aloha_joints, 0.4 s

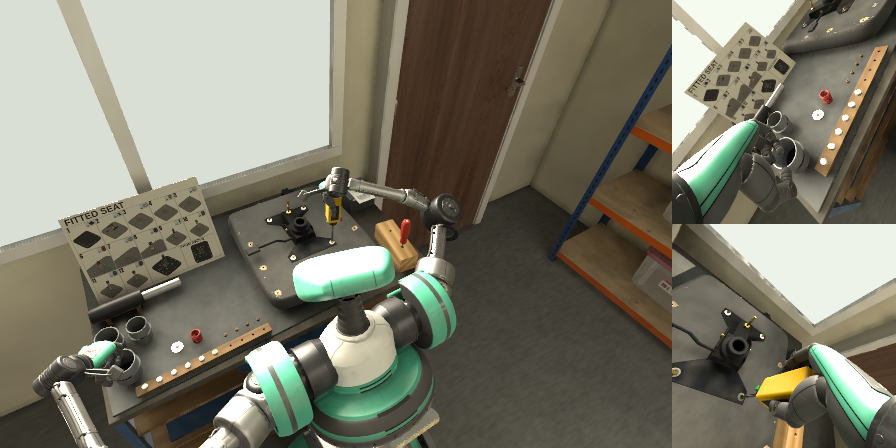R joints 126 50 -76 112 -108 106 -117, 542 -196 1013, -2 -15 -99, 98 -20 1, 36, tips 15 21 124, 20 72 125, 4 71 125, -13 70 121, -28 86 110. L joints 85 120 -62 104 129 -67 -46, 390 520 907, 0 1 -100, -87 49 0, 10, tips 17 -29 106, 18 -65 107, 6 -43 74, -10 -40 66, -21 -39 59. Torso joints 112. Base. Camera -294 310 1914, 60 -38 -71, -52 -86 2
[1.476, 2.090, -1.080, 1.822, 2.243, -1.165, -0.808, 0.10, 0.017, -0.029, 0.106, 0.018, -0.065, 0.107, 0.006, -0.043, 0.074, -0.010, -0.040, 0.066, -0.021, -0.039, 0.059, 2.199, 0.880, -1.328, 1.948, -1.890, 1.843, -2.050, 0.37, 0.015, 0.021, 0.124, 0.020, 0.072, 0.125, 0.004, 0.071, 0.125, -0.013, 0.070, 0.121, -0.028, 0.086, 0.110, 0.112, 0.000, 0.000, 0.000]

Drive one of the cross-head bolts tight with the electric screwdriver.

[1.474, 2.086, -1.077, 1.821, 2.240, -1.165, -0.804, 0.11, 0.017, -0.029, 0.106, 0.017, -0.065, 0.107, 0.006, -0.043, 0.073, -0.010, -0.040, 0.065, -0.022, -0.039, 0.060, 2.186, 0.885, -1.334, 1.955, -1.894, 1.834, -2.046, 0.22, 0.015, 0.062, 0.108, 0.020, 0.048, 0.118, 0.004, 0.058, 0.121, -0.012, 0.065, 0.120, -0.028, 0.086, 0.110, 0.112, 0.000, 0.000, 0.000]
